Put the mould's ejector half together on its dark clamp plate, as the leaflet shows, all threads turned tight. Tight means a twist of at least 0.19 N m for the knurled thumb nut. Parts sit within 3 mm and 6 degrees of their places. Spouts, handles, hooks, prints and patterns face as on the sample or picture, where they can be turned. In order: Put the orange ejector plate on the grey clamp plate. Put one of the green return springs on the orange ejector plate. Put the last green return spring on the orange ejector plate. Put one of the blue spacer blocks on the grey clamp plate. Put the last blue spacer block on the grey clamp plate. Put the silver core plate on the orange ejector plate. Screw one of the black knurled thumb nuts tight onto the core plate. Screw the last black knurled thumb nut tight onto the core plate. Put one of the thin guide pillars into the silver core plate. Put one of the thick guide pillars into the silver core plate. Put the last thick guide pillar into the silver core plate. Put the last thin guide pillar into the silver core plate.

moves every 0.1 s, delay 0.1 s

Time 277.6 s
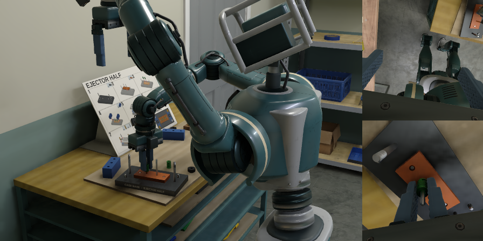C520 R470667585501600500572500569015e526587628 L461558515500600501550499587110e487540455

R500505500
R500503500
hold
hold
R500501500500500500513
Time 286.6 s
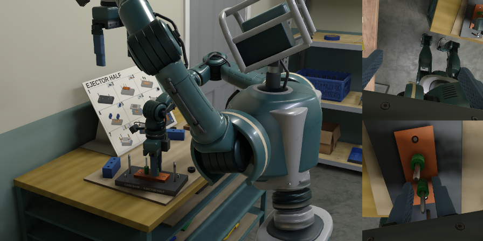C520 R478668582501600500528499596028e528588631 L461558515500600501550499587110e487540455

R491466504500512500505
R482465507500522500500
R474469511500531500513
R465476515500536500500
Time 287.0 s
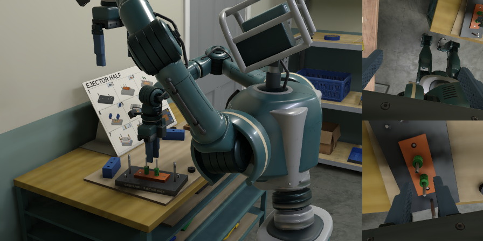C520 R473654584501600500551499586037e529581629 L461558515500600501550499587110e487540455

R458484518500538500507e485495481
R454493520500539501500
R454501520500539501504
R456510519500538500500
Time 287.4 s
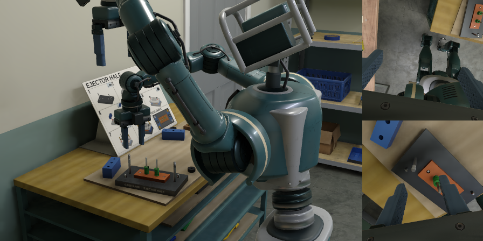C520 R457648591501600500586499551048e523581623 L461558515500600501550500587110e487540455

R461517518501537500500
R470523514501533501500
R478526510501526501500
R487523506500516500500
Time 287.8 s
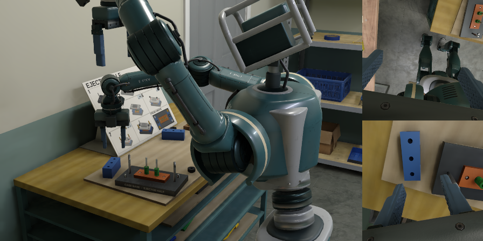C520 R440654598501600500600499499052e513590611 L461558515500600501550499587110e487540455

R494516503500508500500
R498508501501503501500
R499503500
hold
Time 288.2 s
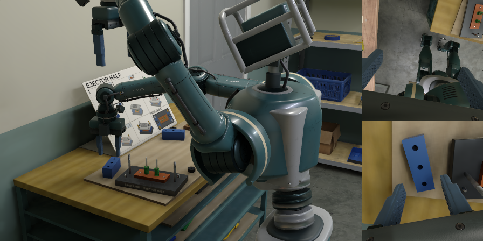C520 R437661600501600500598499482052e510596607 L461558515500600501550499587110e487540455

R500501500500500500500
R500501501500500500497
R501505504
R501510507
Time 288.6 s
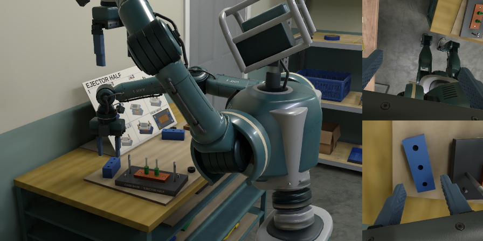C520 R436661600500600501598500482049e510596607 L461558515500600501550499587110e487540455

R501517509
R501521509
R501523505
R500521502
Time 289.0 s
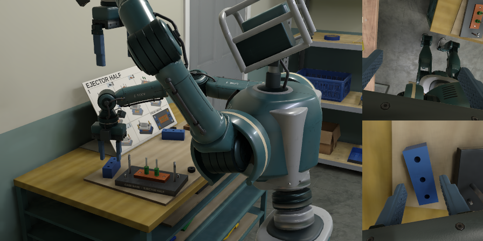C520 R437668603500600501598500482049e511600608 L461558515500600501550499587110e487540455

R500515500
R500509499
R500505500
hold
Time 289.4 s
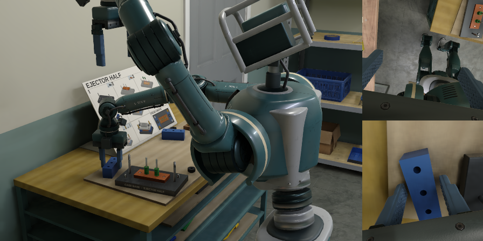C520 R437674604500600501598500482049e510604607 L461558515500600501550499587110e487540455

hold
R500499500500500500477
hold
hold
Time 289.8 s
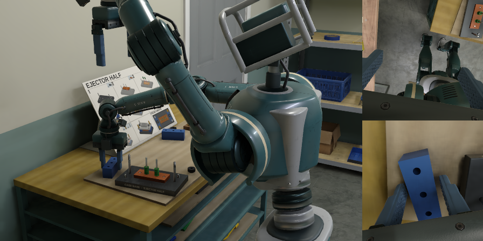C520 R437675604500600501598500482045e510604607 L461558515500600501550499587110e487540455

hold
R500500500
hold
hold
R500500500500500500490
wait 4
R500492500
R501482499
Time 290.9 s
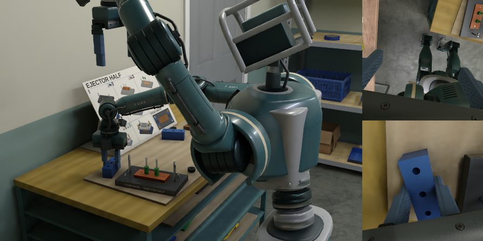C520 R437675604500600501598500482033e510604607 L461558515500600501550499587110e487540455

R503468497500501500500
R507458494500503500500
R514453490500505500500e512463515
R520456486500505500500e515462516
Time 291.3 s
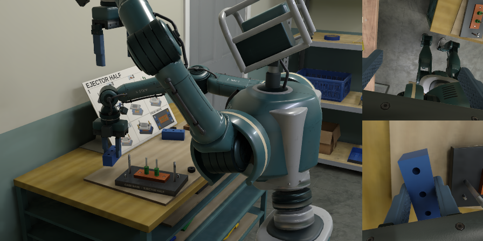C520 R440658601500600501598500478033e514592612 L461558515500600501550499587110e487540455

R525466483500506500500e517467516
R528476481499507499500e517474515
R525488482499507499500e514481511
R520497485500506500500
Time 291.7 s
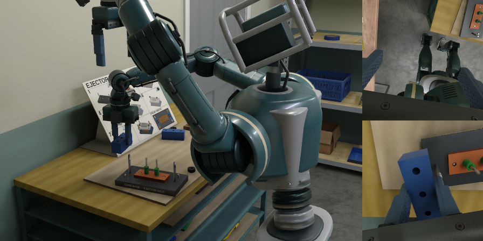C520 R450647595500600501595500470033e519581618 L461558515500600501550499587110e487540455

R513504491500504500500
R506505495
R502503498500501500500
hold
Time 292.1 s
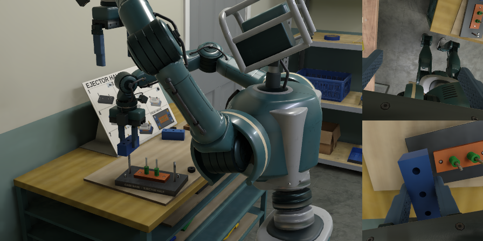C520 R455649591500600501594500465033e522578620 L461558515500600501550499587110e487540455

hold
hold
R500501501
R500504501
R500506500
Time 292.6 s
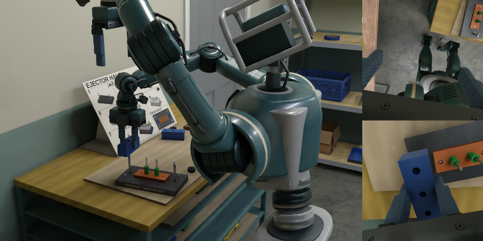C520 R455649591500600501594500465033e522578620 L461558515500600501550499587110e487540455

R500507500
R500507500
R500508500
R500510500
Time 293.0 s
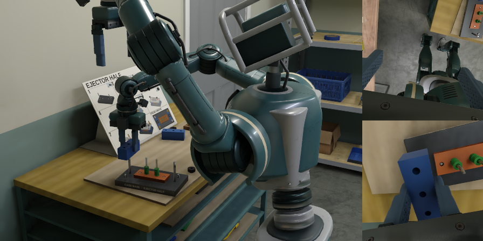C520 R455652591500600501594500465033e522580620 L461558515500600501550499587110e487540455

R500512500
R500514500
R500515500
R500516500
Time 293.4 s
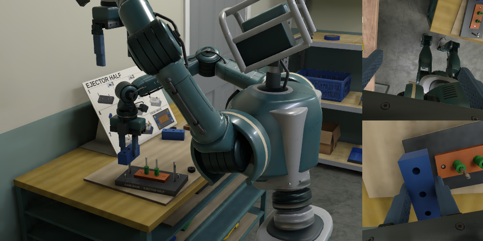C520 R455657591500600501594500465033e521583620 L461558515500600501550499587110e487540455

R500516500
R500516500
R500516500
R500515500
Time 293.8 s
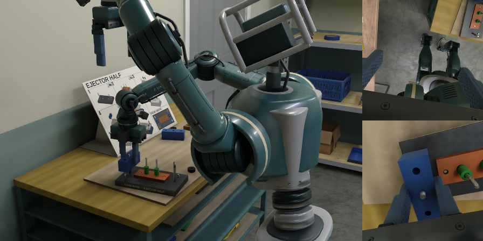C520 R455664591500600501594500465033e520586621 L461558515500600501550499587110e487540455

R500513500
R500512500
R500512500
R500510500
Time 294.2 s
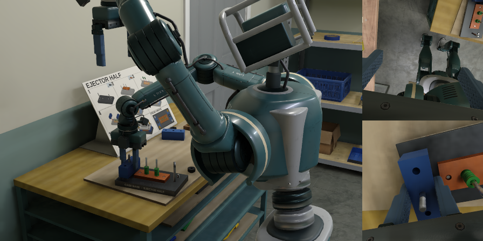C520 R455669591500600501594500465033e519589620 L461558515500600501550499587110e487540455

R500509500
R500510500
hold
hold
R500506500
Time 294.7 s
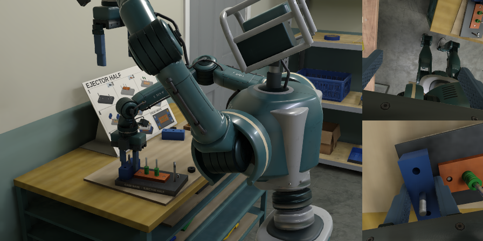C520 R455670591500600501594500465033e519590620 L462558515499600501550499587110e487540455

R500502500500500500514
R500501500
hold
hold
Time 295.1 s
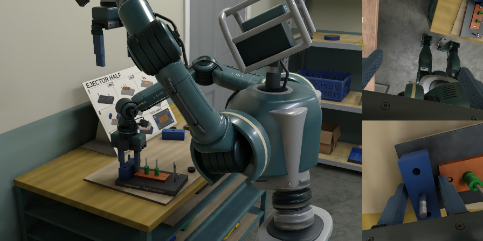C520 R455670591501600501594500465047e519590620 L461558515500600501550499587110e487540455

R500498500
R499493500
R500487501500501500500
R502480504500502500500
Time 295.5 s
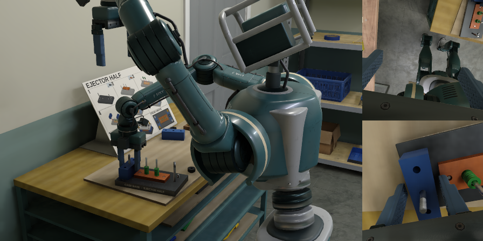C520 R455668591500600501594500465047e519589620 L461558515500600501550499587110e487540455

R503477508500504500500e507485504
R505480515500509500500e510485507
R508487521500513500500
R510493528499516500500
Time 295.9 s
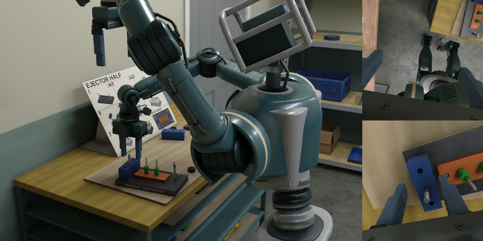C520 R457660596500600501590500456047e522583622 L461558515500600501550499587110e487540455

R511496534499517500500
R513498540500518500500
R515499544501518500503
R516499546500517500500
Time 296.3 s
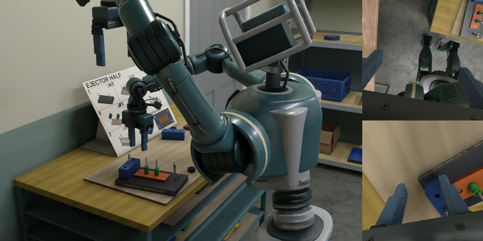C520 R462658612500600500575500434047e530581630 L461558515500600501550499587110e487540455

R516499548500517499500e521497516
R516500549500517499500
R516500549500516500500
R517500550500516500500
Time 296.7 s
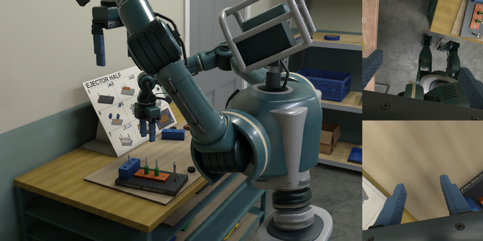C520 R469658632501600500556500417050e539581638 L461558515500600501550499587110e487540455

R517500549500516500500
R517501549500517500500e518511513
R517502549500517500500e516513512
R516502548501517500500
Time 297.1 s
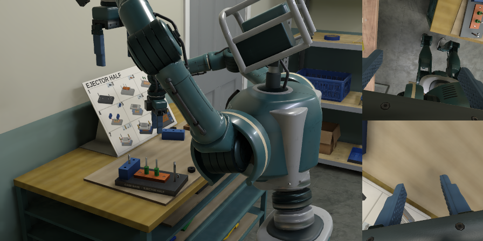C520 R476658654500600499534499406050e547584644 L461559515500600501550499587110e487540455

R515502545501517500500
R514503540500518500500
R513503536500518500500
R511504531500516500500
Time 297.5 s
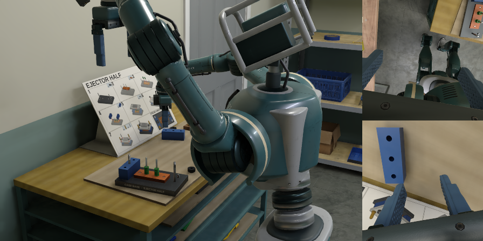C520 R482659672500600500508500400050e551588647 L461558515500600501550499587110e487540455

R509505525500514500500
R506504518500511500500
R503504511501507500500
R501502505501503500500
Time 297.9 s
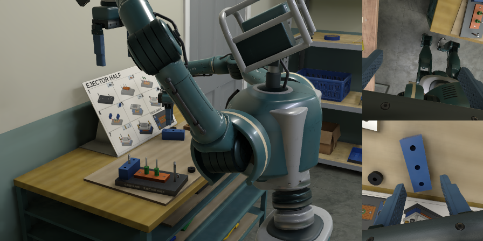C520 R486661683500600500488500401050e551592648 L461558515500600501550499587110e487540455

hold
hold
hold
R503504500
R507510499500500500497
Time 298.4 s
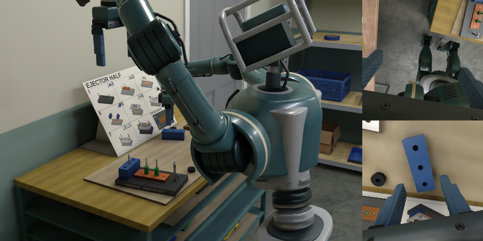C520 R487662683500600500487500401050e551592648 L461558515500600501550499587110e487540455

R509517499
R508522499
R505523500
R502521500
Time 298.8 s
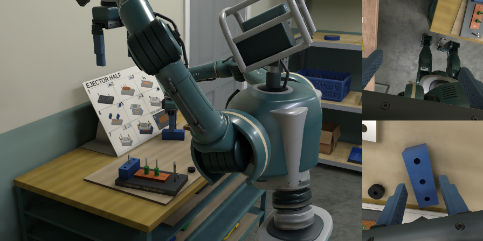C520 R490669683500600500487500401047e554594649 L461558515500600501550499587110e487540455

R500515500
R499509500
R500504500
hold
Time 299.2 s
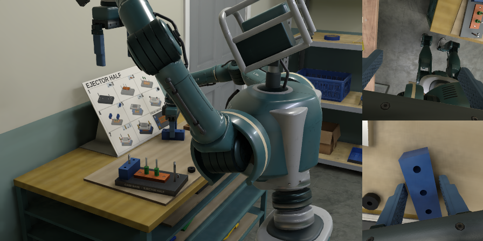C520 R490675683500600500487500401047e553597649 L461558515500600501550499587110e487540455

R500500500
R500500500500500500479
hold
R500500500
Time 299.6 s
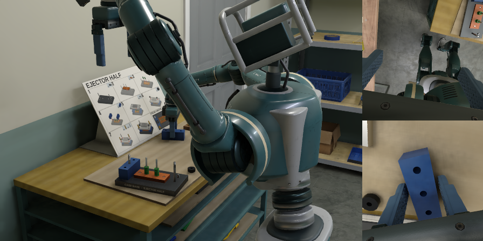C520 R490675683500600500487500401040e553597650 L461558515500600501550499587110e487540455

hold
hold
hold
R500492499500499500500
R500483496500498500490
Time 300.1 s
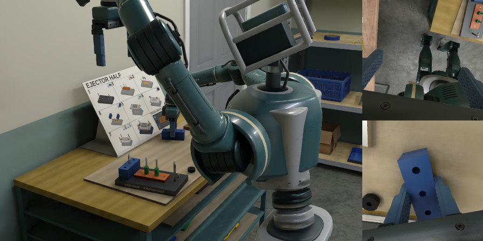C520 R490675683500600500487500401033e553597649 L461558515500600501550499587110e487540455

R500473490500495500500
R500467483500491500500
R501467474500487500500
R501471465500484500500
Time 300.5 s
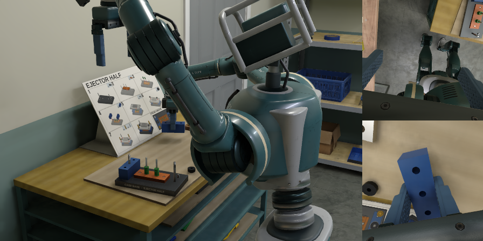C520 R490663677500600500497500400033e557592650 L461558515500600501550499587110e487540455

R502476459500482500500
R501479454499482500500
R502482450499483499500
R502485448500483499500
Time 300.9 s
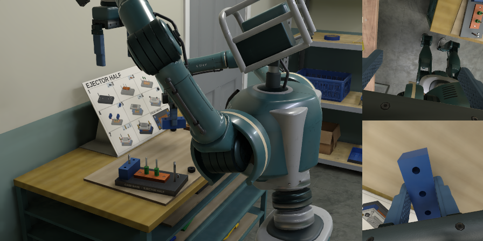C520 R491653659500600500524500403033e564585651 L461558515500600501550499587110e487540455

R502488447500484500500
R501490446499485500500
R501491446499485500500
R501492446500484500500
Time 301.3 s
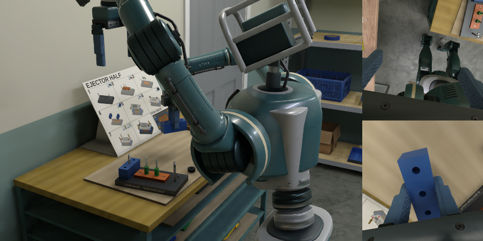C520 R492648636500600500546500411033e564581650 L461558515500600501550500587110e487540455

R502494445500484500500
R502495445499485500500e482489490
R501496446499484500500
R502497446500483500500
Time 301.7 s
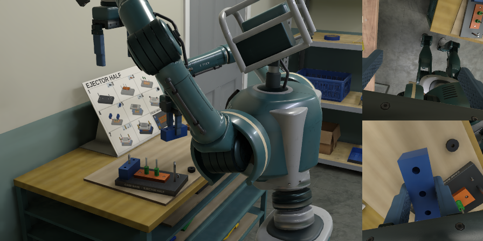C520 R492646612500600500566500425033e559577647 L461558515500600501550500587110e487540455

R502498447500483500500
R502499450499483499500
R501500455499482499500
R501501462499483500500e478495484
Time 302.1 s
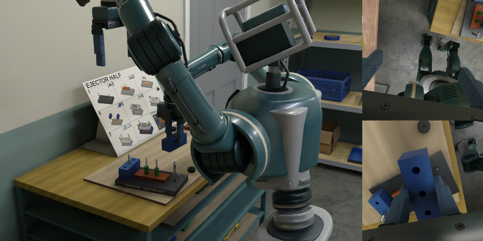C520 R493645590501600500583499444033e548574640 L461558515500600501550500587110e487540455

R501503469500485500500
R501505476500488500500
R501506485499492500500
R500505492499496500500
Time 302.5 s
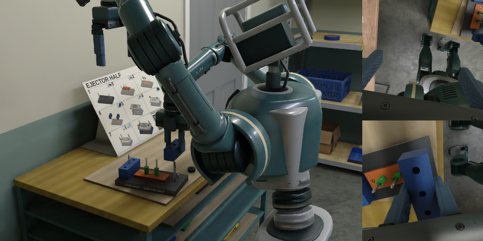C520 R494647577501600500593499463033e539573634 L461558515500600501550499587110e487540455

R500503497
hold
hold
hold
R500501500
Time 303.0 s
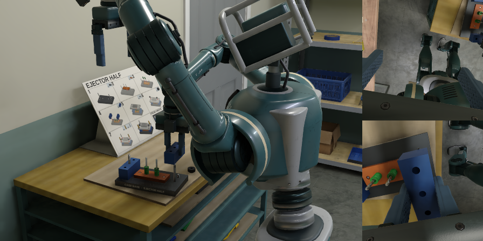C520 R494649576501600499594499465033e537574634 L461558515500600501550499587110e487540455

R500503500
R500505500
R500506500501499501500
R500507500
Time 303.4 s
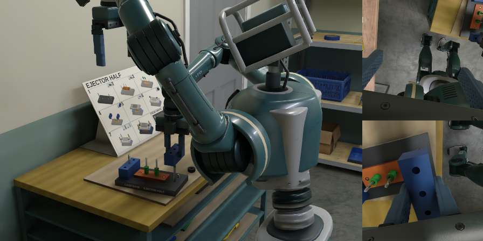C520 R494650576501600500594499465033e537574634 L461558515500600501550499587110e487540455

R499507499500500500500
R499508500
R500509500
R500511500
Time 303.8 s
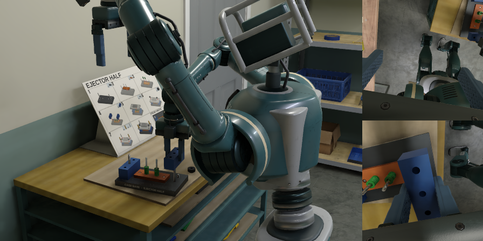C520 R494654576501600500594499465033e536576633 L461558515500600501550499587110e487540455

R500513500
R500514500
R500514500
R500514500
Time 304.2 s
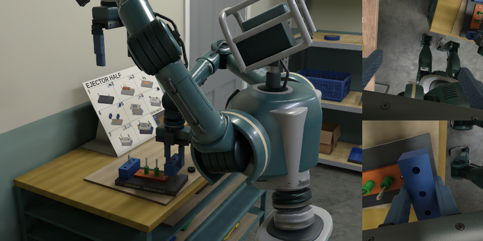C520 R494660576501600500594499465033e534578633 L461558515500600501550499587110e487540455

R500514500
R500514500
R500513500
R500512500
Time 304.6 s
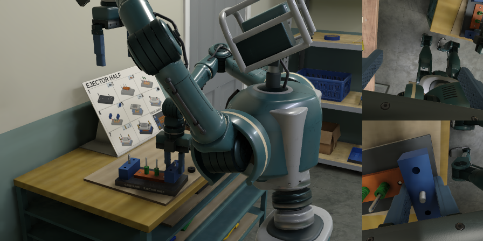C520 R494666576501600500594499465033e533582633 L461558515500600501550499587110e487540455

R500510500e497502498
R499510500
R499509500
R500508500
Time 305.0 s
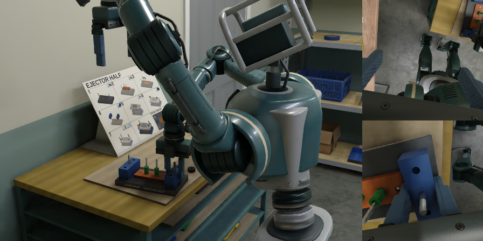C520 R494670576501600500594499465033e531583633 L461558515500600501550499587110e487540455

R500510500
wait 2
R500506500
R500502500500500500514
R500501500
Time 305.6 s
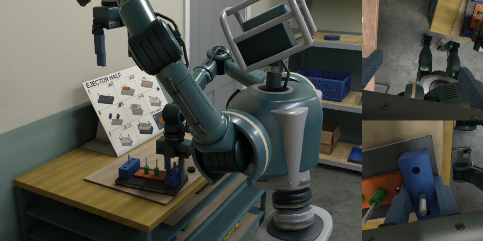C520 R494670576501600500594499465033e531584633 L461558515500600501550499587110e487540455

hold
hold
R500498500
R500493500
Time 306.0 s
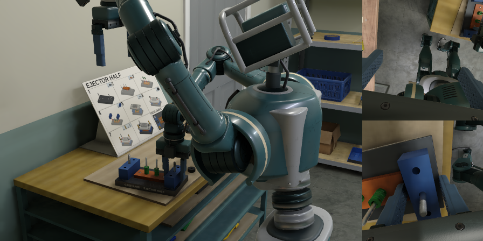C520 R494670576501600500594499465047e531584633 L461558515500600501550499587110e487540455

R500487501
R502480506
R504477513500501500500
R508480525500502500500
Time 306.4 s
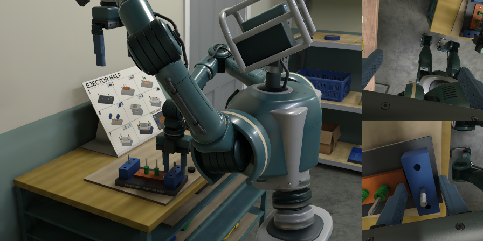C520 R494665577501600500594499465047e533581634 L461558515500600501550499587110e487540455

R512487537500503500503
R514493546e540498523
R514497550500502500504
R514498550500503500500
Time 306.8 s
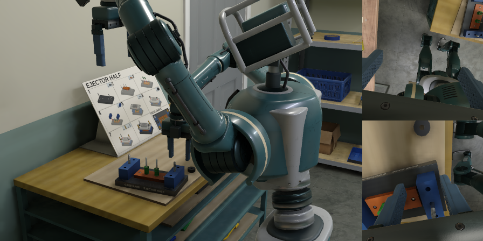C520 R498658592500600500593500462050e548579643 L461558515500600501550499587110e487540455

R515499550501503499503
R516499550501502499500
R515499550500502500503e540507510
R515499550
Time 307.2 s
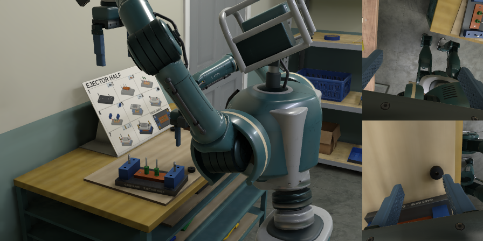C520 R505658613501600500591499459057e566583651 L461558515500600501550499587110e487540455

R515500550501501500503
R516501550501502499500
R515500550
R515500550501502500500
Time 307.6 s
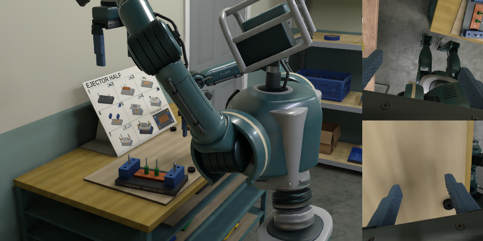C520 R511658635501600499590499457063e582587653 L461558515500600501550499587110e487540455

R515501550501502500506e521507500
R515501549500502500500e516504499
R515501549500502500500
R515501550501502500500
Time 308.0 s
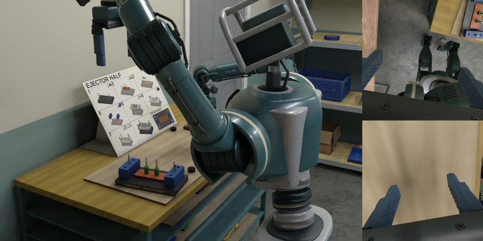C520 R518658657500600499589499454069e591590654 L461558515500600501550499587110e487540455

R515502550501502500503e505511501
R515502549500502500500e501508501
R515503549500502499500
R514503547501502500500
